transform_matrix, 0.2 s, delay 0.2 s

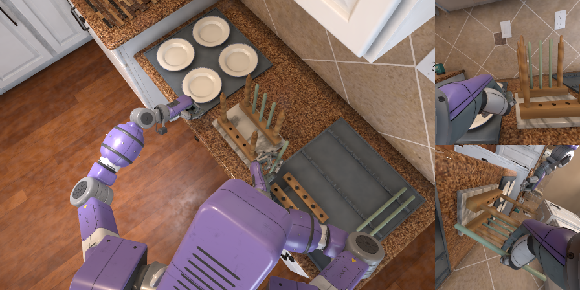R 492 -135 186, 77 -61 -19, 62 79 -3, 7, tips 16 35 124, 24 57 126, 6 58 125, -10 43 55. L 627 163 111, 7 -57 -82, -88 36 -32, 0, tips 35 -65 102, 21 -42 63, 5 -40 64, -10 -38 59. Base. Camera 192 -50 1118, 31 12 -94, 22 -98 -5
right matrix: -0.167 0.618 0.768 0.492 0.099 0.786 -0.610 -0.135 -0.981 -0.026 -0.193 0.186; gripper: 0.007; thumb: 0.016 0.035 0.124; index: 0.024 0.057 0.126; middle: 0.006 0.058 0.125; ring: -0.010 0.043 0.055
left matrix: -0.479 -0.875 0.070 0.627 -0.741 0.360 -0.566 0.163 0.470 -0.323 -0.821 0.111; gripper: 0.000; thumb: 0.035 -0.065 0.102; index: 0.021 -0.042 0.063; middle: 0.005 -0.040 0.064; ring: -0.010 -0.038 0.059
base: 0.000 0.000 0.000

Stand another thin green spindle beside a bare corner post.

right matrix: -0.007 0.622 0.783 0.491 -0.003 0.783 -0.622 -0.053 -1.000 -0.007 -0.004 0.199; gripper: 0.000; thumb: 0.018 0.047 0.121; index: 0.023 0.050 0.124; middle: 0.006 0.054 0.123
left matrix: -0.479 -0.875 0.071 0.627 -0.742 0.360 -0.565 0.163 0.469 -0.323 -0.822 0.111; thumb: 0.034 -0.066 0.101; ring: -0.010 -0.037 0.059
